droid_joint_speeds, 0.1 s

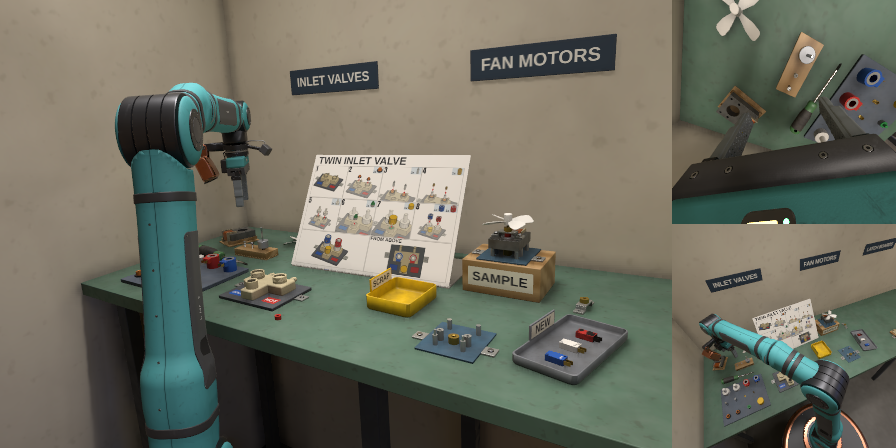R joints -40 5 89 0 86 -94, 559 422 155, 0 -1 -100, -72 -70 1, 90. Camera -300 -704 411, 72 65 -24, 66 -75 -7

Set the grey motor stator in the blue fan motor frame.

[-0.14, 0.35, -0.32, -0.01, -0.03, -1.01, 0.18]
